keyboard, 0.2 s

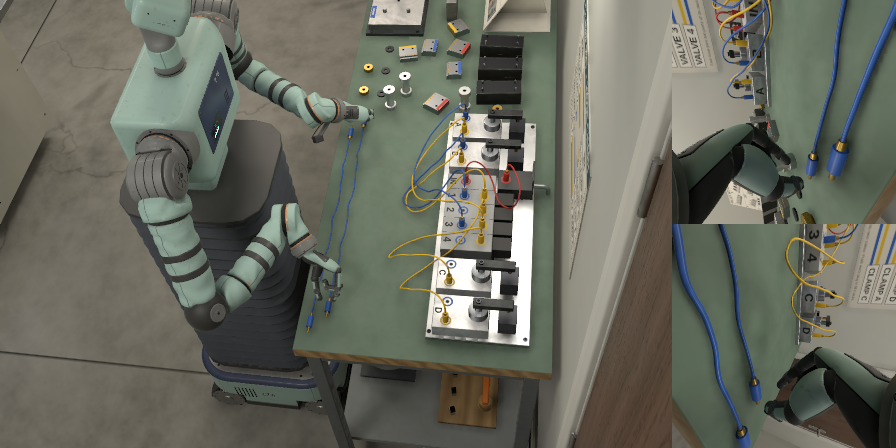R -229 1574 940, -12 71 -70, 99 0 -17, 11, tips 13 23 105, 13 56 105, 5 36 62. L -133 1575 1507, 11 71 70, -99 0 17, 10, tips 13 -23 105, 13 -56 105, 6 -37 62. Base. Camera 1615, -11 80 59, 99 13 0

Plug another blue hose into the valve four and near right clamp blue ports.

R> d1 f6 L> f5 x1
